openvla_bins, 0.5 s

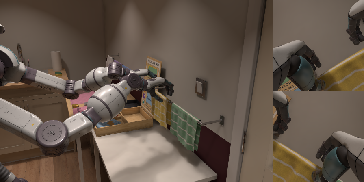R 157 28 1292, 51 69 52, 74 -66 15, 39, tips 21 28 153, 30 88 155, 6 88 154. L 93 -26 1447, 58 73 37, -78 63 -2, 40, tips 21 -28 153, 30 -88 155, 6 -88 155. Base. Camera 1543, -1 -95 -31

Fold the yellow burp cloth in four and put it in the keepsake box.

139 142 137 128 128 128 85 128 128 128 128 128 128 128 128 128 139 142 137 128 128 128 86 128 128 128 128 128 128 128 128 128 128 128 128
